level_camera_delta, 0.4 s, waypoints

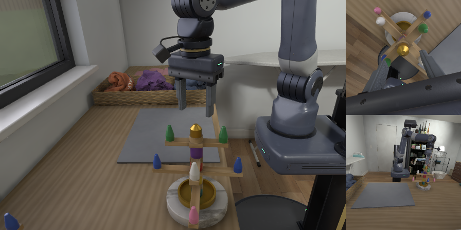R 40 225 492, 0 100 0, -80 0 60, 62. Camera 524, -2 44 90, 100 5 0

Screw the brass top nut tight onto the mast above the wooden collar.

R500468500
